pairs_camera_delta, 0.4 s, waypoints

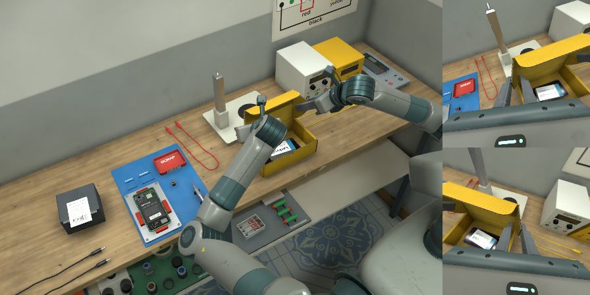R 274 -142 1373, -44 8 89, 74 -52 41, 24. L 85 -57 1311, -16 -6 99, 96 -23 14, 24. Base. Camera 1081, -6 -67 -74

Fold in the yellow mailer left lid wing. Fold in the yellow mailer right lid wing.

R: position x=-15 y=+11 z=-8 rotation rx=-0.2 ry=-9.1 rz=-9.0 grip=-1 | L: position x=+18 y=-4 z=+2 rotation rx=+1.6 ry=+9.0 rz=+8.7 grip=-1 | base forward=+0 left=+0 turn_left=+0.0
